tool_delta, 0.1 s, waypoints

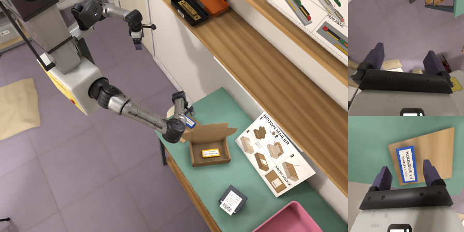R 65 1505 802, 32 90 -28, -67 0 -74, 74. L -231 1178 1152, 6 100 -3, -5 -3 -100, 94. Base. Camera 1594, -2 88 47, 100 2 0

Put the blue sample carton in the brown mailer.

R490500523500499498500 L500500501 B500500500
